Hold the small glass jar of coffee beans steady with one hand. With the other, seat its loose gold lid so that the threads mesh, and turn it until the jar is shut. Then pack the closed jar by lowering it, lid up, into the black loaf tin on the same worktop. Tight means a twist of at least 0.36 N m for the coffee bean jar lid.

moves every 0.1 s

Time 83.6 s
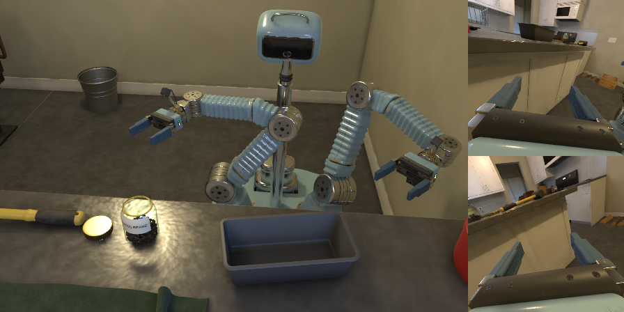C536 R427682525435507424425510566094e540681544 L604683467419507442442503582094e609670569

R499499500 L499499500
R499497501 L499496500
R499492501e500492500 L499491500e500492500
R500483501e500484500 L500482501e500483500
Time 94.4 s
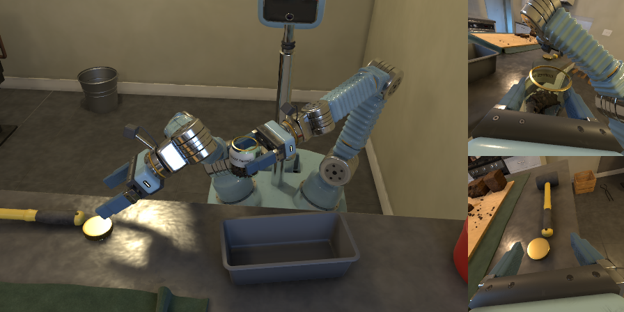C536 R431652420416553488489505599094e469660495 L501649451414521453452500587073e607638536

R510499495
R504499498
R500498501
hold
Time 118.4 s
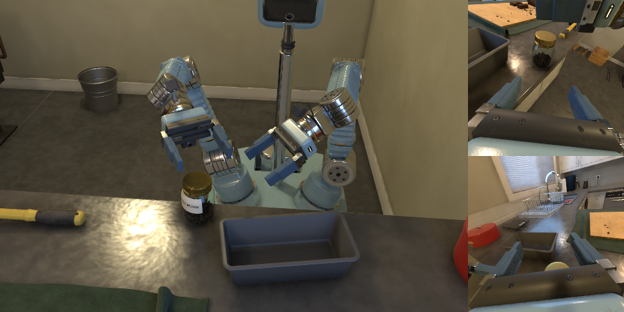C536 R485625419542515411410500457093e460641548 L512649443419547465459498591094e582636539

R486531513504503502500
R492530508
R496528504
R499523502
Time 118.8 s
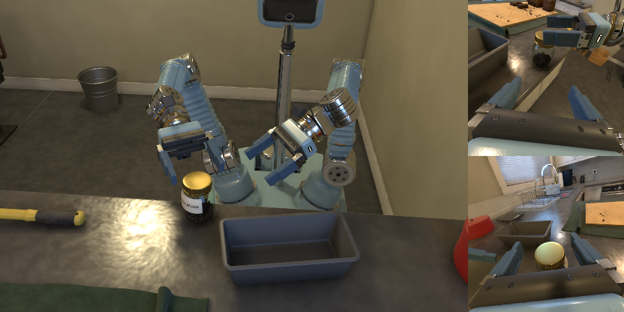C536 R480638423539519410408500460093e460641554 L512649443419547465459498591094e582636539

R500517501
R500509501
hold
hold
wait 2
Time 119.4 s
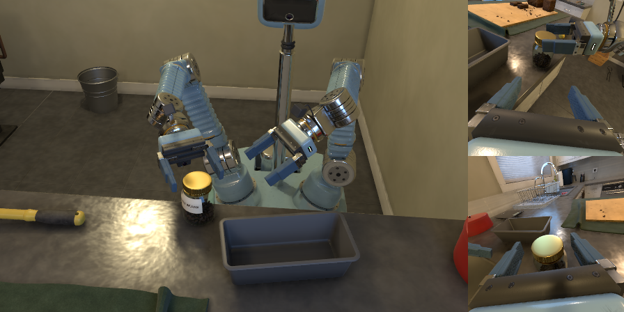C536 R480642423539519410408500460093e459641555 L512649443419547465459498591094e582636539

hold
R502498501
hold
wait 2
R501499498
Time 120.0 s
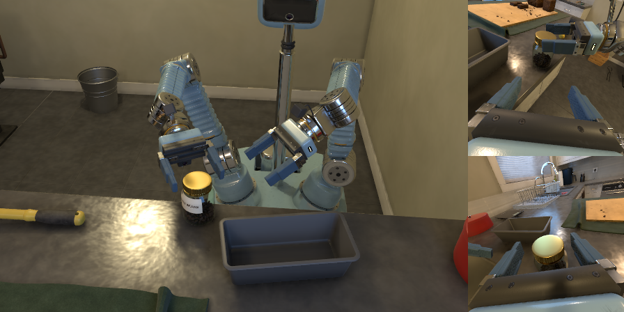C536 R480642423539519410408500460093e459641555 L512649443419547465459498591094e582636539

R501499497500500500460
R501499497500500500460
R501498499500501500460
R501498501500501500467
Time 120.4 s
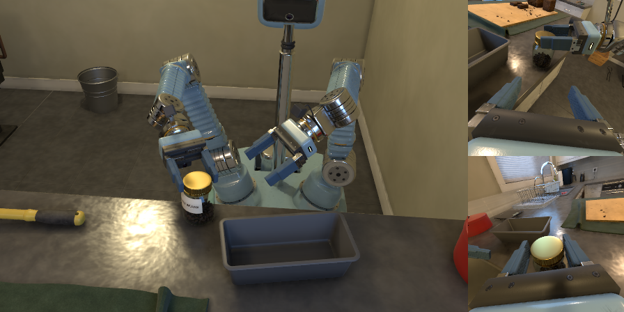C536 R480642422539519410408500460060e459641554 L512649443419547465459498591094e582636539

R501498501
hold
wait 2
R503491501 L507496503500500501500
R506482500 L513493505499499502500
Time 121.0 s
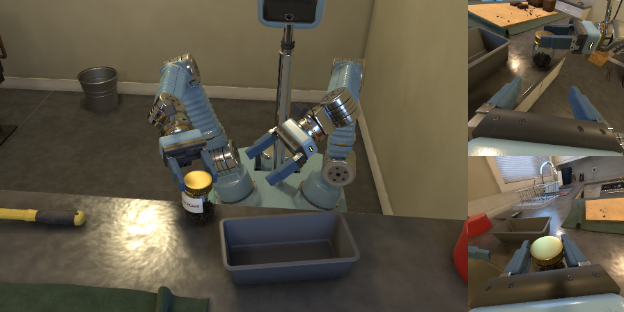C536 R481642422539520410408500461060e459641554 L512649443419547465459498591094e583636539

R511469498 L523487509
R515461495499501500500 L530484512498498502500
R521454490 L539480514498495502500
R525452484498502499500 L543480514499492501500
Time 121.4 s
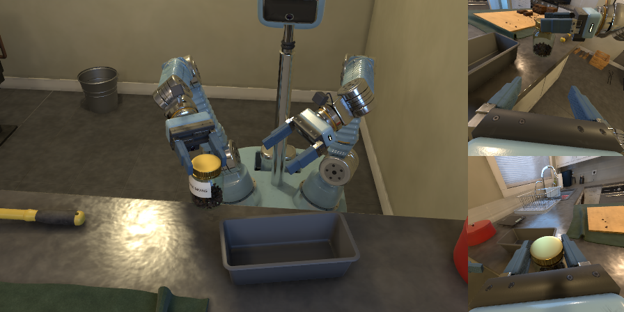C536 R485629419538520410408500461060e460641549 L523644447419544461456499590094e591636545

R530457474498503499500 L544482513499490501500e497502532
R533465465497503499500 L540486511498489501500
R538477459497503499500 L532491509498490501500
R542487458497503499500 L523493507498493501500
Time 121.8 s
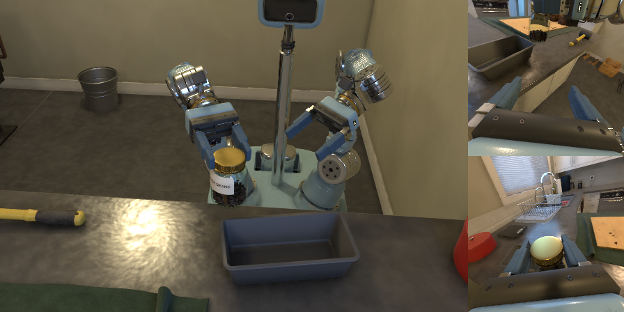C536 R499616405535518408406500465060e464642531 L539638451425541449444500583094e590637556

R544498462499503499500 L512496504499496500500
R545505468500502500500
R544508475
R540509481501501501500
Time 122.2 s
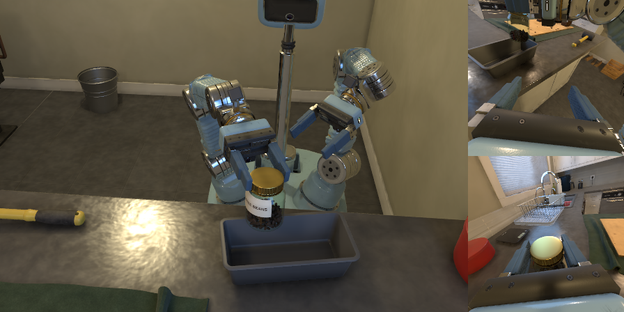C536 R513618393533518407406500467060e478644517 L541638451426541447442500581094e589638559

R532507487
R523505492501501501500
R512502497
hold
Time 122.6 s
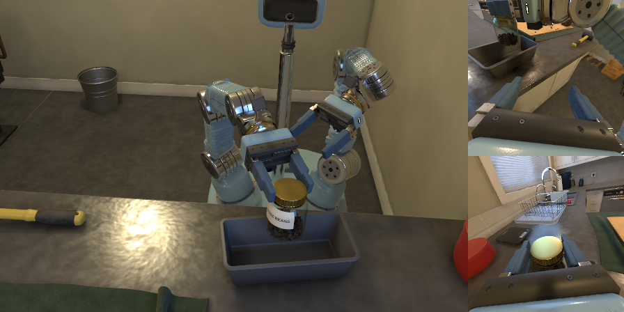C536 R523621389532520407405500468060e487645513 L541638451426541447442500581094e589638559

hold
hold
R500498501
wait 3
L499499501
hold
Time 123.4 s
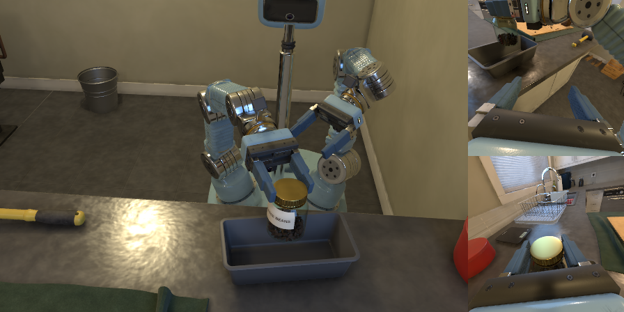C536 R523621389532520407405500468060e488645513 L540638451426541447442500581094e589638559

hold
hold
R499505501
R499513501500501499500
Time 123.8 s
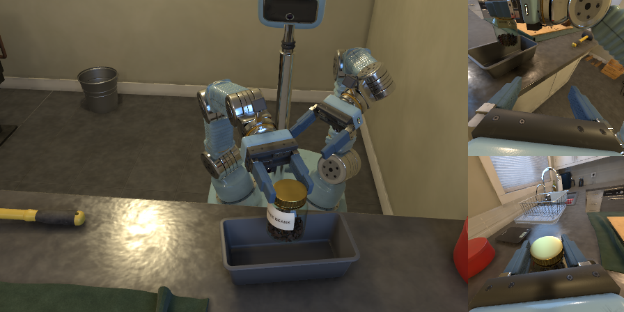C536 R523622389532519407405500468060e487645513 L540638451426541447442500581094e589638559

R499524501e500494514
R500529501e501494515
R499531501e500495513
R499529501e499496509
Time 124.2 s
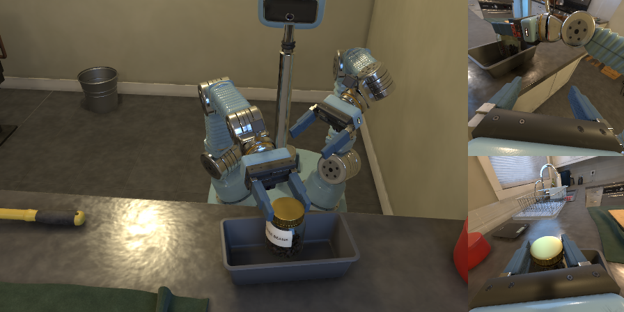C536 R523633389531519407405501468060e487643518 L540638451426541447442500581094e589638559

R499523502e500497507
R500518502e501498505
R501513501
R500510501
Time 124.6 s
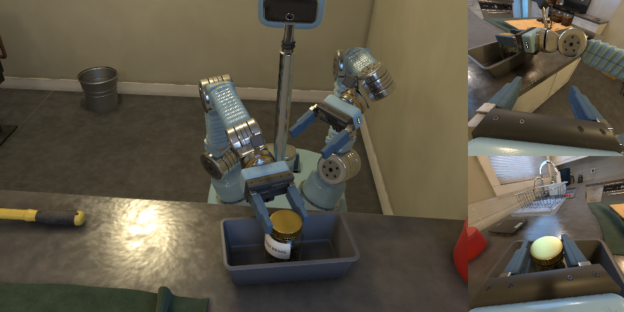C536 R523641389531519407405500468060e487642521 L540638451426541447442500581094e589638559

R500505501
hold
hold
hold
R500498501500500500500
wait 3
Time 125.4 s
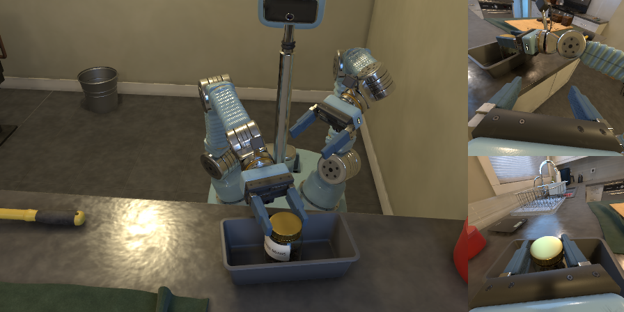C536 R523641389531519407405500468060e487642521 L540638451426541447442500581094e589638559

R500498501500500500520
hold
hold
hold
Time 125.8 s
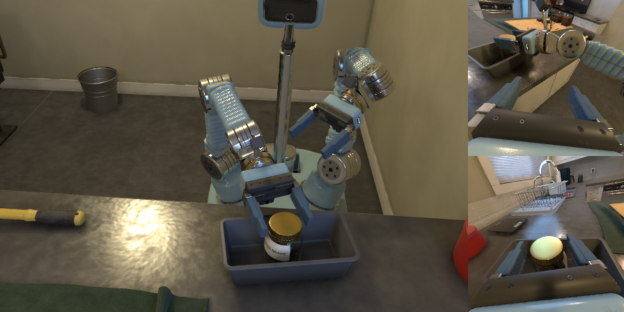C536 R523641389531519407405500468080e487642521 L540638451426541447442500581094e589638559

R499499504500500500514
R497500510501500500500
R494498520503500501500e500494517
R490494531507500503500e503491526
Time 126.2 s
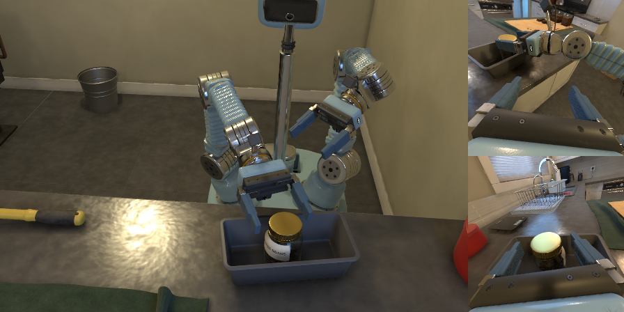C536 R522642393531522407405500468094e486641524 L540638451426541447442500581094e589638559

R487490540512500504500e505491530
R483484546516500506500e508492528
R483482546519500507500
R486480542518500507500
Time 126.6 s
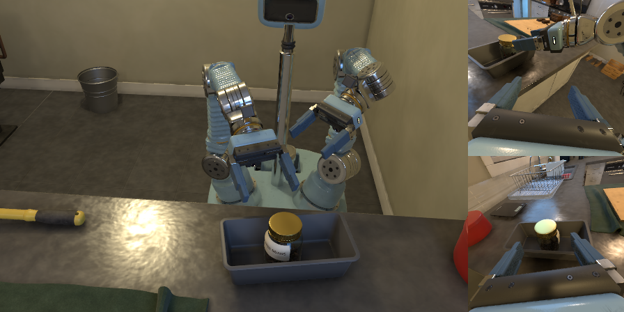C536 R516636410529542414405500468094e488638535 L540638451426541447442500581094e589638559

R488483534516501506500
R491487524512501504500
R494490516509501503500
hold
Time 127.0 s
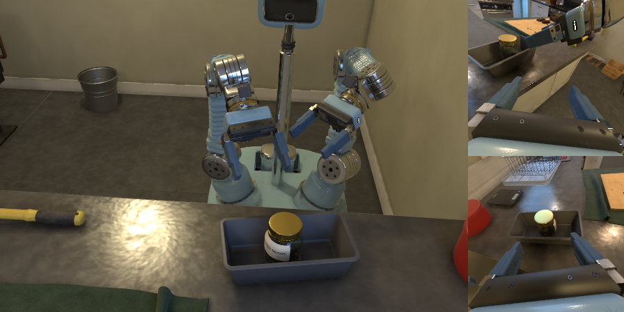C536 R513632418526555421405500469094e490638535 L540638451426541447442500581094e589638559

R500497504
hold
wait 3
R499499501
R498499501
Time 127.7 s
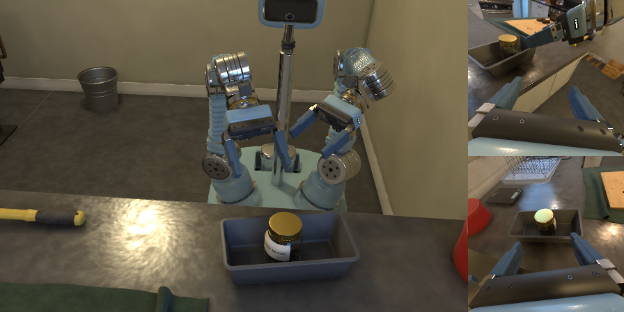C536 R513632419526556421405500469094e490638534 L540638451426541447442500581094e589638559

hold
hold
hold
hold
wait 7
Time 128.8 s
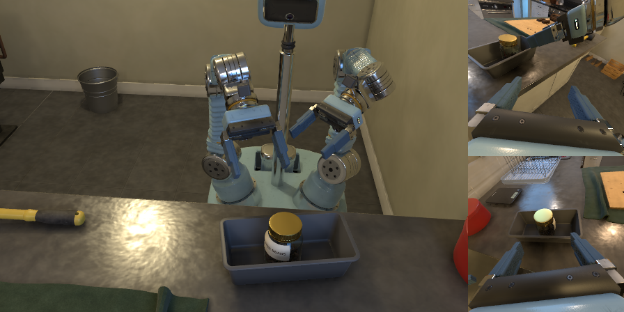C536 R513632418526556421405500469094e490638534 L540638451426541447442500581094e589638559

hold
hold
hold
hold
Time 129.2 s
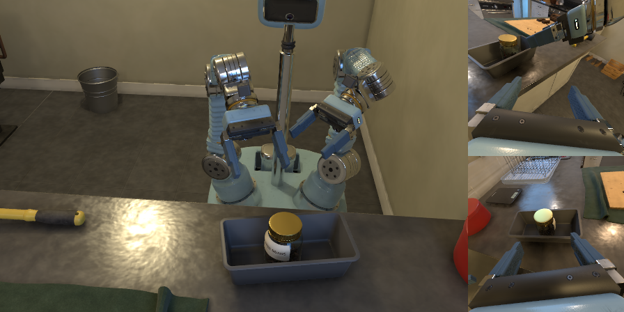C536 R513632418526556421405500469094e490638534 L540638451426541447442500581094e589638559

done
